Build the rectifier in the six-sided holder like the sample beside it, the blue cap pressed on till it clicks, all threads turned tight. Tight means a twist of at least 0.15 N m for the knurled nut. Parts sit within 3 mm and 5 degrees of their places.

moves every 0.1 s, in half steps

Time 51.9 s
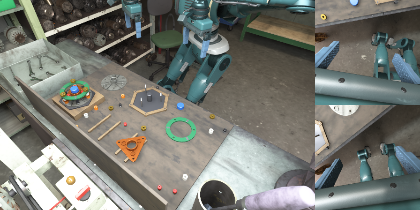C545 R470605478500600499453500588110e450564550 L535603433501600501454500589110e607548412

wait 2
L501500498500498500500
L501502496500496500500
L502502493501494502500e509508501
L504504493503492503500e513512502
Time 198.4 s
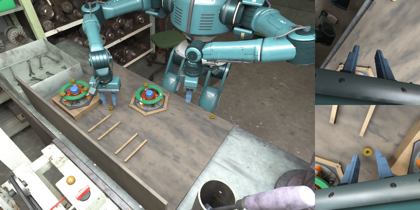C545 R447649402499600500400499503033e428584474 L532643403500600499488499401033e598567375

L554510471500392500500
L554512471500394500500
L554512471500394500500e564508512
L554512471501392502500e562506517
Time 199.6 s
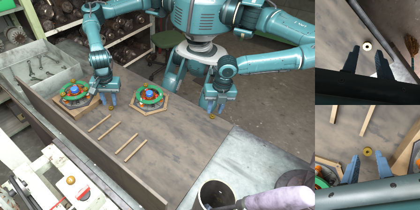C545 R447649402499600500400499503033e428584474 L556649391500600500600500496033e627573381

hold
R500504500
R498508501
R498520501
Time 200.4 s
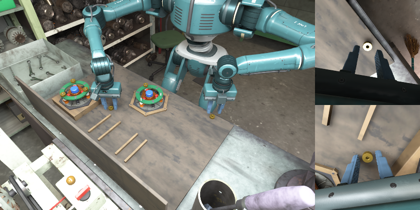C545 R447656402499600500400499503033e429587474 L555649391500600500600500497033e627573381

hold
hold
R500500500499500498467
hold
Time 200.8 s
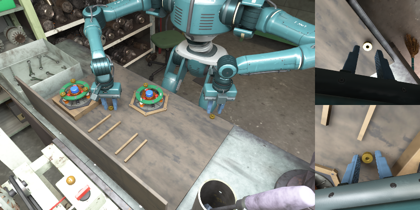C545 R447657402500600500400500503027e429587474 L555649391500600500600500497033e627573381

hold
hold
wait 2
R502496499
R508480500500496500500
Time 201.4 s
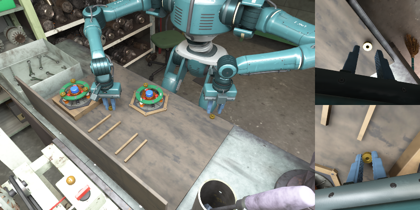C545 R447656402500600500400500504018e429587474 L555649391500600500600500497033e627573381

R521460500500492500500
R547448502500484500500
R573446505500476500500
R586446507500472500500
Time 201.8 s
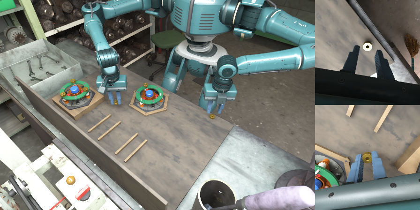C545 R456647403500600499400500492018e429583473 L555649391500600500600500497033e627573381

R588448506500472500500
R590454508502472499500
R588464506502472499500e522478464
R569492506499478498500
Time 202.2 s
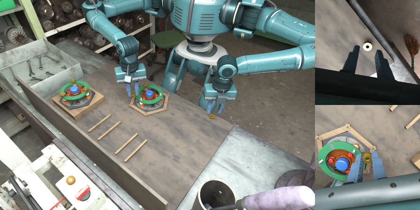C545 R475637405500600500404500472018e433579467 L555649391500600500600500497033e627573381

R543516504499484498500
R521520502
hold
hold
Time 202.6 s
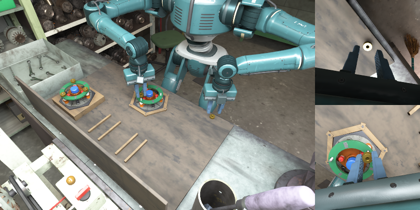C545 R481639405501600499406500465018e434580465 L555649391500600500600500497033e627573381

hold
R498504501
R498510501501500502500
R500516500
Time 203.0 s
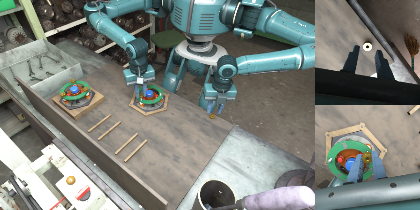C545 R481641405500600500406500465018e434580465 L555649391500600500600500497033e627573381

R502518499
R500516500
R500514500
R499512498
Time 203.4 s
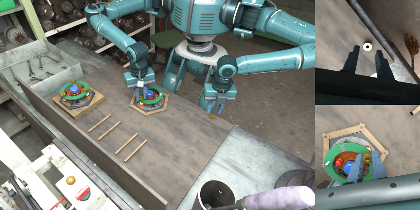C545 R481644405500600500406500465018e435582464 L555649391500600500600500497033e627573381

hold
hold
hold
R502502499500544500500
R502502499500588500500
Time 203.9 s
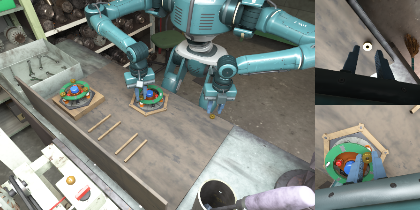C545 R481644405500600500403500476018e435582464 L555649391500600500600500497033e627573381

R502502499500610500500
R502502499500612500500
R502502499500612500500
R502502499500612500500
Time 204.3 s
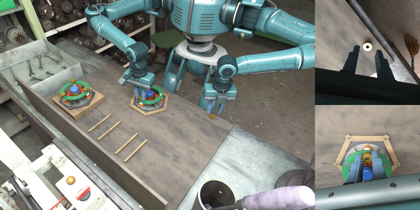C545 R481644405500600500415500552018e435583464 L555649391500600500600500497033e627573381

R503502497500612500500
R503502497500612500500
R503502497500612500500e501498498
R503502497498612501500
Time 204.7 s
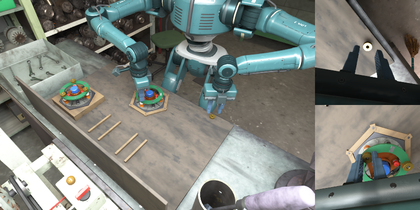C545 R481644405500600500479500598018e435584464 L555649391500600500600500497033e627573381

R503502497499612502500
R503502497500612500500
R503502497500612500500
R501502498498612501500
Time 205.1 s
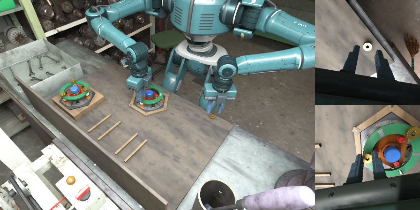C545 R481644405500600500556500583018e435585464 L555649391500600500600500497033e627573381

R501502498498612501500
R501502498498612501500
R501502496498612501500
R501502496498612501500
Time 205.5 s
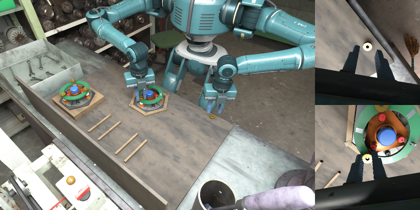C545 R481644405500600500598500518018e435587465 L555649391500600500600500497033e627573381

R501502498498612501500
R501502498498612501500
R499502498498612501500
R499502498498612501500
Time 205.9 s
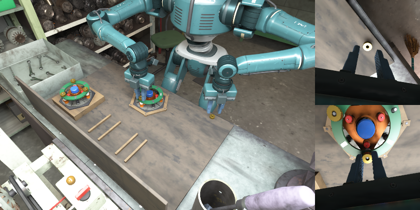C545 R481644405500600500581500441018e435589465 L555649391500600500600500497033e627573381

R499502498500612500500
R499502498500612500500
R499502498501612502500
R499502498501612502500
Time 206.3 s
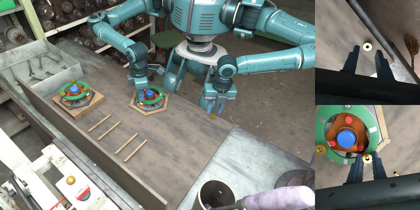C545 R481644405501600500514500401018e435591465 L555649391500600500600500497033e627573381

R500502500501612502500e502506499
R500502500500606500500
R500502500500568500500
hold
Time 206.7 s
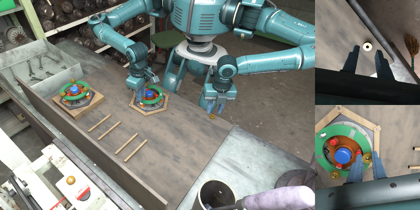C545 R481644405501600500448500414018e436593466 L555649391500600500600500497033e627573381

hold
R500502500500502500500
hold
hold
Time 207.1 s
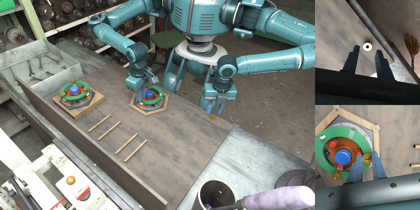C545 R481644405501600500446500416018e436593466 L555649391500600500600500497033e627573381

R500502500500454500513
R500502500500410500500
R499500498500390500500
R500500500500388500500
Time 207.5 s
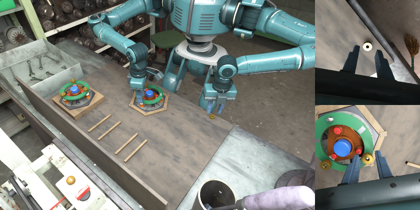C545 R481644405500600500495500400031e436592465 L555649391500600500600500497033e627573381

R502500499500388500500
R500500500500388500500
R500500500500388500500
R500500500499388498500
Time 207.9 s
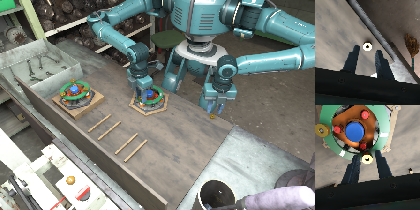C545 R481644405500600500569500428031e435590465 L555649391500600500600500497033e627573381

R500498500499388498500
R500500500500388500500
R500500500500386500500
R500500500500386500500
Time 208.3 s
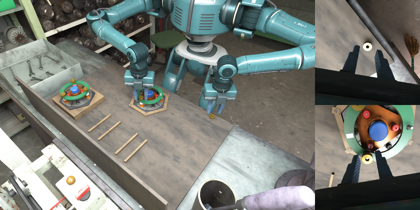C545 R481644405500600500600500502031e435588465 L555649391500600500600500497033e627573381

R500500500500388500500
R500500500500388500500
R500500500500388500500
R500500500500388500500
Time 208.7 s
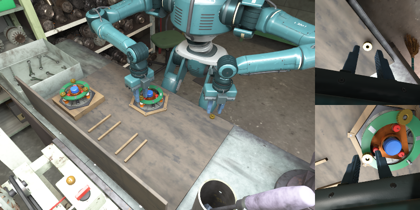C545 R481644405500600499567500574031e435586465 L555649391500600500600500497033e627573381

R500500500502388499500
R500500500502388499500
R500500500500388500500e499486498
R500500500499388498500
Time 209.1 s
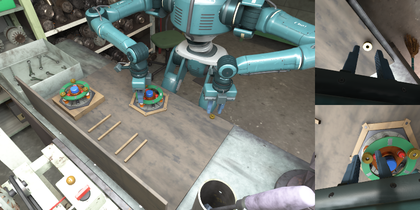C545 R481644405500600500492500600031e435584464 L555649391500600500600500497033e627573381

R500500500499388498500
R500500500500388500500
R500500500500388500500
R502500499500388500500
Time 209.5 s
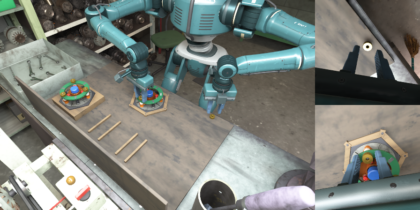C545 R481644405500600499422501563031e435583464 L555649391500600500600500497033e627573381

R500500500500388500500
R500500500500388500500
R500500500500388500500
R500500500500402500469
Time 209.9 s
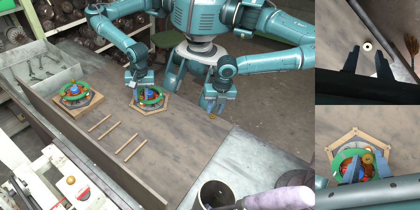C545 R481644405500600499401500487031e435582464 L555649391500600500600500497033e627573381

R500500500500478500500
R499500498501562502500
R499500498501604502500
R502500499500612500500
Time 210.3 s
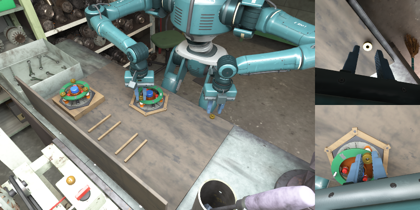C545 R481644405500600500400500508019e435583464 L555649391500600500600500497033e627573381

R502500499500614500500e500500500
R502500499500614500500
R502500499500612500500
R502500499500612500500
